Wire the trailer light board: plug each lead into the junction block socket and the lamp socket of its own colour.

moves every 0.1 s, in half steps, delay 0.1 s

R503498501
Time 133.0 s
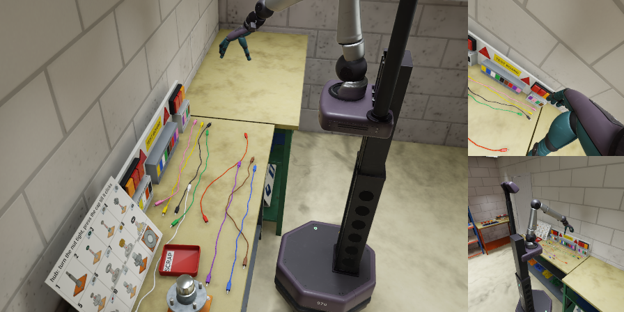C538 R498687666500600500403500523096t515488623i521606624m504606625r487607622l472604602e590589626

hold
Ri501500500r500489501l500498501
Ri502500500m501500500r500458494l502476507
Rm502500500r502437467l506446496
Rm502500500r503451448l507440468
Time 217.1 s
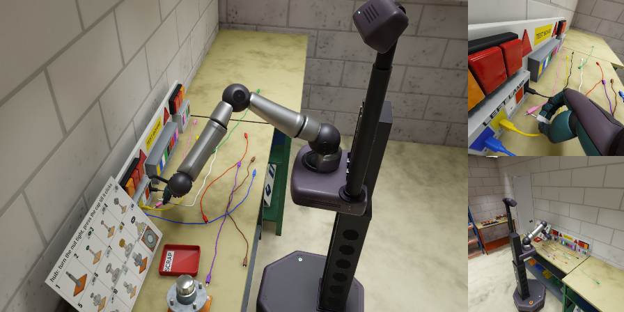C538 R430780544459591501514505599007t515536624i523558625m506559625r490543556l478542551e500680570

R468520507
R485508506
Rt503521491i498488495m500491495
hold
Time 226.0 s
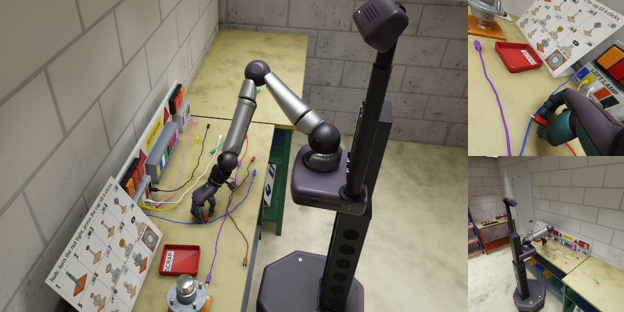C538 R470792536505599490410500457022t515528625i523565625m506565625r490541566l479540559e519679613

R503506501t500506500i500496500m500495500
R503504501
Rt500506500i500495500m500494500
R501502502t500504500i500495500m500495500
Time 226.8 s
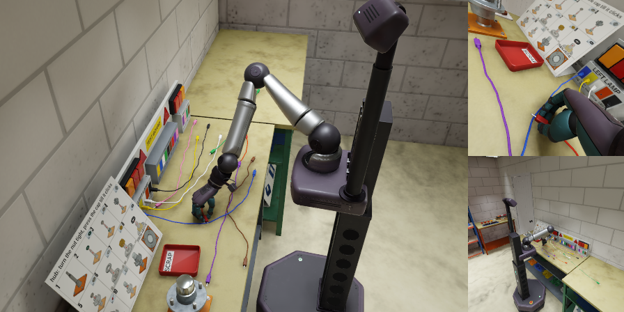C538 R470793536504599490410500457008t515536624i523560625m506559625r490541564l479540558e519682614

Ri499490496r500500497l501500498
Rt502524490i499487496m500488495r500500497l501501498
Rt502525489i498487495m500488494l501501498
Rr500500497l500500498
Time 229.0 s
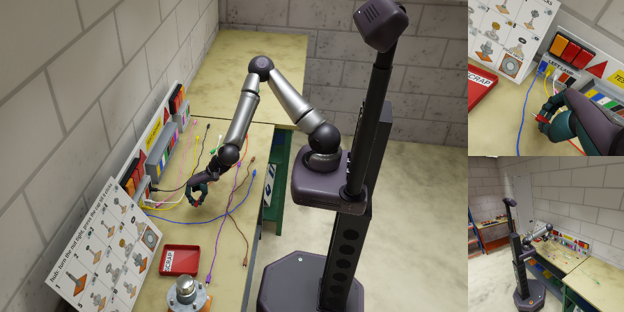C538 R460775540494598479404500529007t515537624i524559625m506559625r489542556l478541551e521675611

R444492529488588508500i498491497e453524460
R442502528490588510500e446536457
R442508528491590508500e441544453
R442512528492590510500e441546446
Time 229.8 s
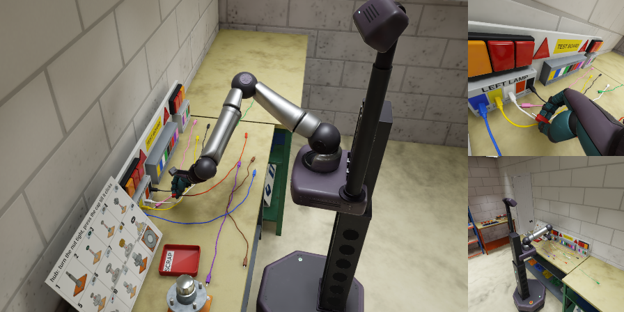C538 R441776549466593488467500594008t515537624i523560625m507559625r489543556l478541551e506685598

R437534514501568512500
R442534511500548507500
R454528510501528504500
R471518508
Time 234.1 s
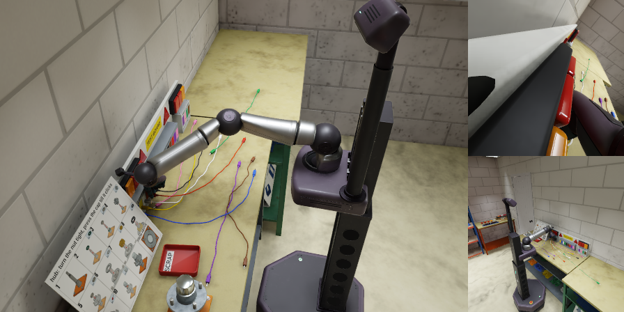C538 R415781555489599502512500599006t508537623i517558624m506558624r489543556l478541551e493707571

R495498503
R497498502t510534484i503484493m500484492
R499498503t503512496i501495498m500494498
R501498502t500499500i499501500m499501500
Rt500497500i497503500m498503500
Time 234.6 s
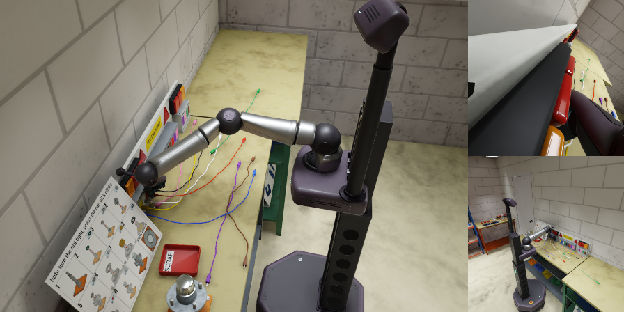C538 R415781555488599502512500599009t507535624i518558624m506559625r489543556l478541551e493706572

Ri498503500
Ri499501500
R506498501t501498500i501499500r500500501l500500501
R512500499501504502500i501497500m500502501
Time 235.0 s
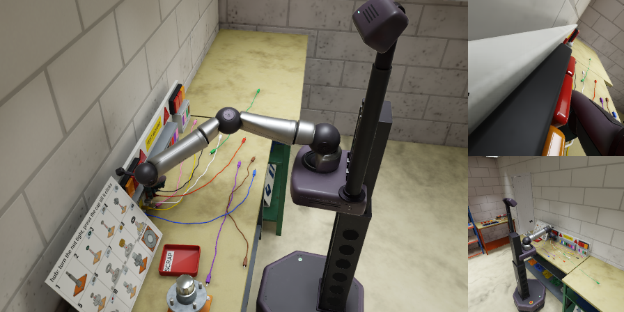C538 R415781555488599501511500599012t508533624i517560624m505560624r490542556l478541551e493706573

R518502497499508503500
R525506495499512503500
R530508494499516503500t507505501i503502501m501498502r500498509l501498508
R525508495i506505501m501498501
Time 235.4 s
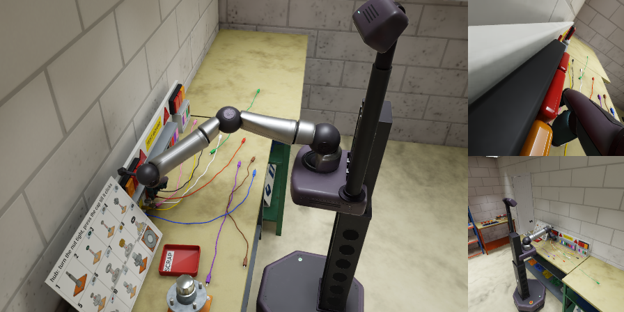C538 R418781554486599502516500599013t509531624i518558624m505560624r490542558l478541552e493705573

R513504498t505506500m501495500
Rt501500500m500494500
Rt501508497i500496499m500496498
R498498501t503526489i498487496m499489494r500500498l500500498
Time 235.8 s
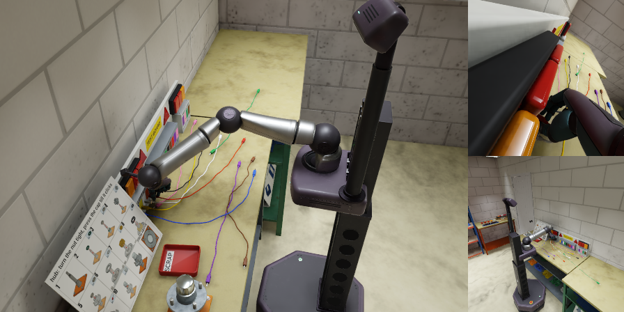C538 R420782554486599503520500598011t515534625i523563625m506557626r490540566l479539560e493705574

R496496501t506541478i497480492m499483489r500500497l501500497
R489494502t507543474i497480491m498479487
R487494502r500500497l501501497
R483494504r500500497
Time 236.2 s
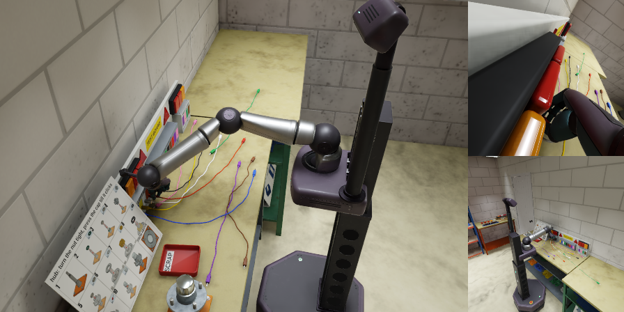C538 R419782554487599503520500598005t514539623i521560625m506557625r490540563l479540556e493706572

R479494505i499479490l500500498
R476492504r500501497l500500498
R476492504499500503500
R473494504t507542474i492480491m498478487r500501497l500501498
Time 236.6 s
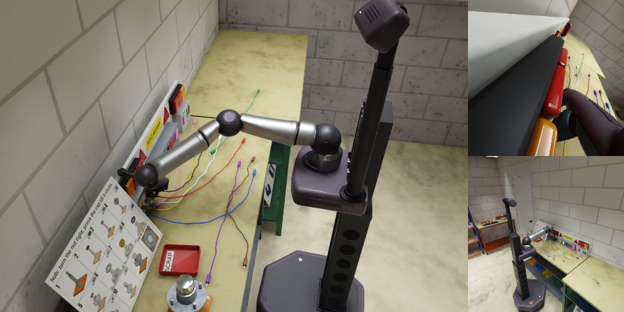C538 R418782554488599503521500598005t514539623i529559625m506557625r490541559l479540554e492708570

hold
hold
R479494505i500477490m500476487r500501498l500501498
hold
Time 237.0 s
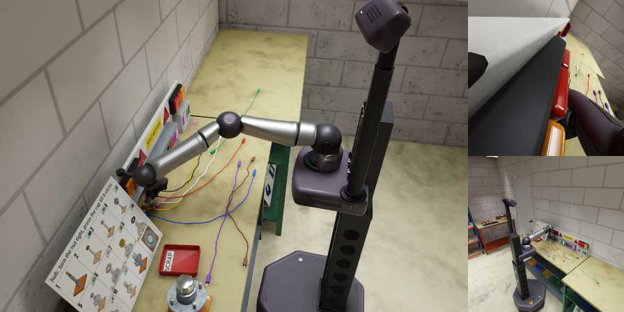C538 R418782554489599503521500598005t513540623i518561625m505558625r490541557l478541552e492708569

hold
hold
R488496504
R495496503
R503496501
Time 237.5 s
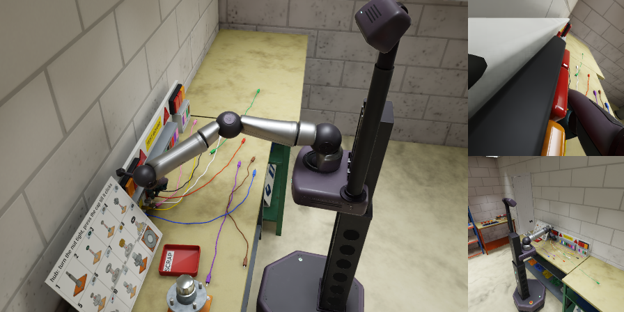C538 R417782554488599503521500598005t512540623i524560625m504558626r490542556l478542551e492708570

R507498500t509540476i496478490r500501500
Rt506530485i496484494m500483491r500500502l500499501
Rt503508496i496495498m501497497r500499506l501498505
Rt501492500i496504500m502506499r500497506l500499505
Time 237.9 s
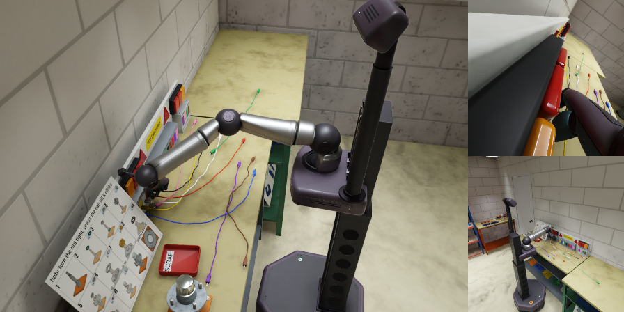C538 R418782554487599503521500598005t514539623i526560625m503558626r490542557l478541551e492706571

Rt502489501i499505500m503507500r500498507l501498507
Rt502488502m502507501l501499504
R504494502t500490501i500506500m502509500r500500502
R511482505t500477500i500516500m501521499r500500501l500500501
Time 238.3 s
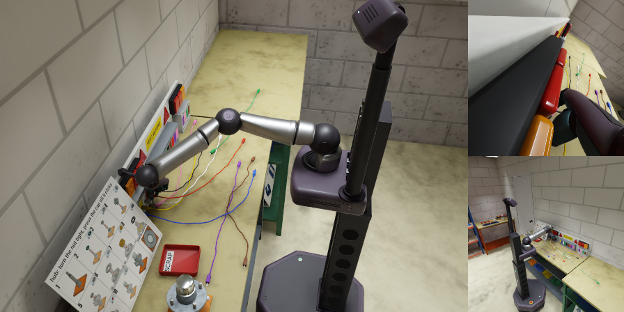C538 R418782554486599503520500598018t515532624i524565625m506564625r490540565l479539558e493706572

R522468511500502500500t500461498i500526500m501532499
R544454540500512500500t500454496i500528500m500541496
R569452572499524498500t499456493i500527499m500528497e524460583
R579456611499544498500t499481496m499504500e531456595
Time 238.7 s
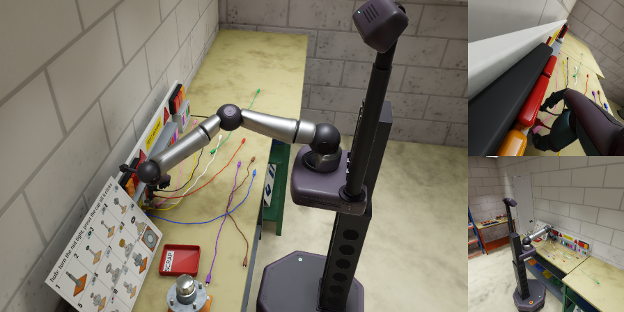C538 R421777555486599503522500598077t516501624i524588626m507598624r490540566l478539559e494702575

R578460634499562498500t499507502i500502500m499491503e537452586
R572468647499574498500t499515505i500497501m499490503e537448567
R568472652498582497500e534454557
R565472654498584497500t500506502e536462555
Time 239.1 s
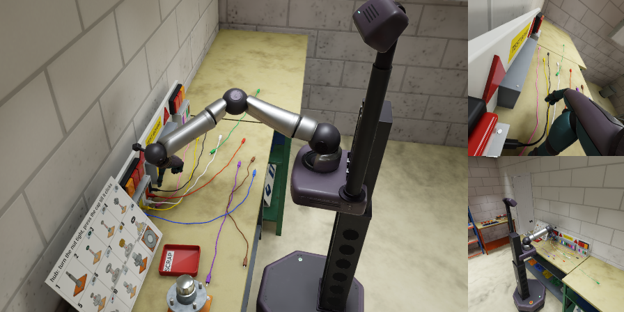C538 R433771574488599506549500587096t515489623i524600625m506600625r490540566l478539559e500694590

R566472656498584497500e535468554
R565472654499582498500e535476554
R565474654499582498500e535490558
R564480653499582498500
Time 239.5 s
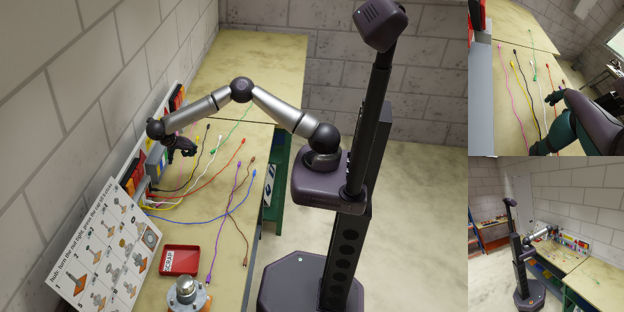C538 R443767600493599510583500555089t515495625i523599626m506599625r490540566l478539559e506688599

R563488648497580499500
R558510630497566499500
R549528607499548498500
R537536574499528498500
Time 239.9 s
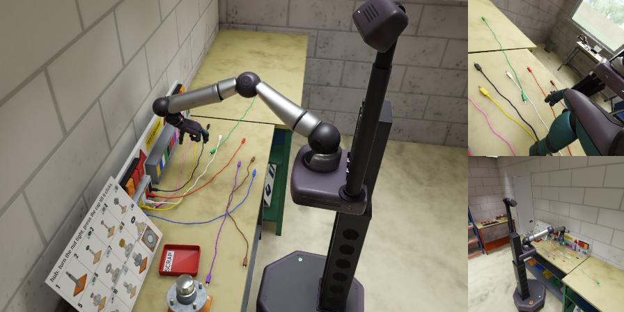C538 R453765624498599510599501514089t515495625i523599626m506599625r490540566l478539559e512690610

R525530546
R514516524
hold
hold
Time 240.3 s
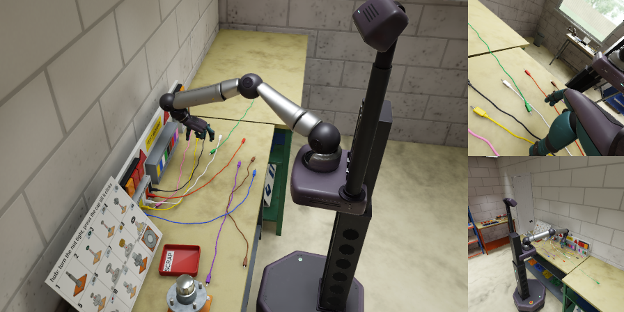C538 R458770634500600510600500501089t515495625i523599626m506599625r490540566l478539559e514694615

hold
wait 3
R502500496
hold
hold
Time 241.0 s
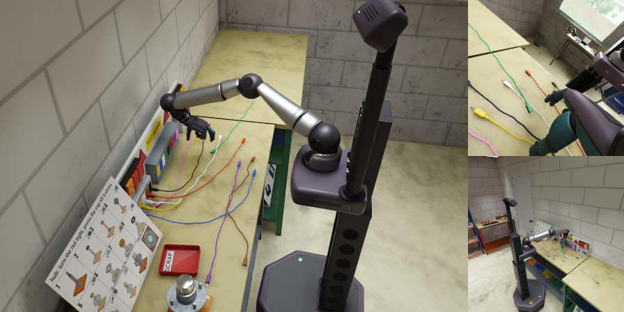C538 R458770634500599510600500502089t515495625i523599626m506599625r490540566l478539559e514694615

hold
hold
B500496500
B502484500
B503467500
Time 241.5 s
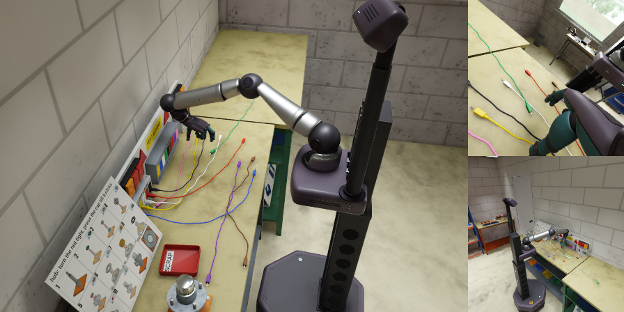C538 R459770634500599510600500502089t515495625i523599626m506599625r490540566l478539559e514694615

B505452500
B505445500
B505445500
B504453500
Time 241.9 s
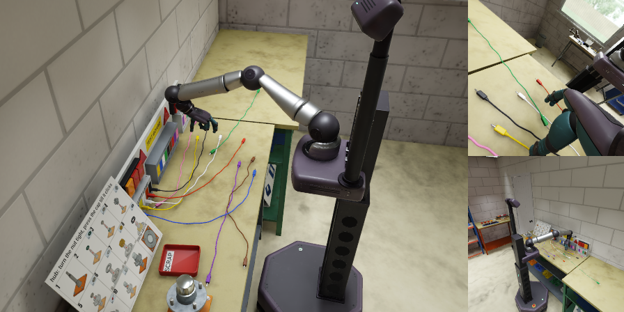C538 R462771657500600510600500501089t515495625i523599626m506599625r490540566l478539559e517694637

B503467500
B502485500
hold
hold
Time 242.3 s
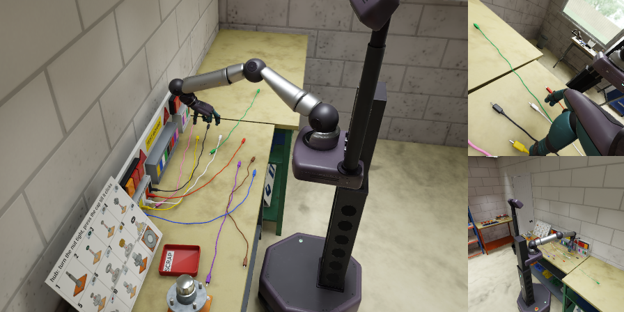C538 R463771666500600510600500502089t515495625i523599626m506599625r490540566l478539559e519694647

hold
hold
hold
hold
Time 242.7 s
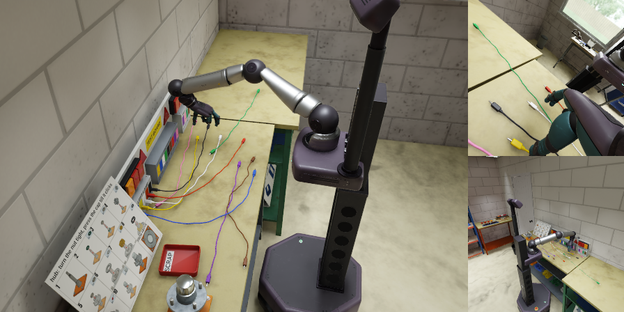C538 R463771665500599510600500502089t515495625i523599626m506599625r490540566l478539559e518694646

hold
hold
R502512499
R502528499
R500548500
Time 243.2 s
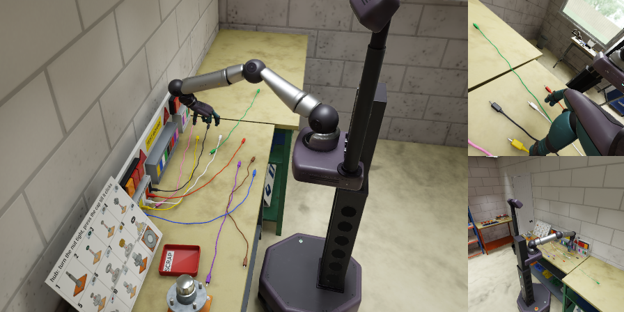C538 R463771665500599510600500502089t515495625i523599626m506599625r490540566l478539559e518694646

R500560500
R500554500
R502542499
R502522499
